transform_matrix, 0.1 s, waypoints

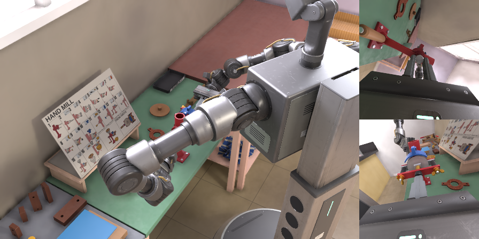R 446 137 823, -45 88 -18, 89 46 0, 0. L 340 330 830, 74 -67 -10, 23 11 97, 20. Base. Camera -634 892 1908, 64 -40 -65, -53 -85 0
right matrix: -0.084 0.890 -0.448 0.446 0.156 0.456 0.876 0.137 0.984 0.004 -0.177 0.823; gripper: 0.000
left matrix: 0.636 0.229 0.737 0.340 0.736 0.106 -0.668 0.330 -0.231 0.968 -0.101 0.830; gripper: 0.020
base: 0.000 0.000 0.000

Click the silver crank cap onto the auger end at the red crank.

right matrix: -0.085 0.889 -0.450 0.444 0.156 0.458 0.875 0.139 0.984 0.004 -0.178 0.823
left matrix: 0.651 0.229 0.724 0.341 0.719 0.120 -0.684 0.330 -0.244 0.966 -0.087 0.831; gripper: 0.009
base: 0.000 0.000 -0.001
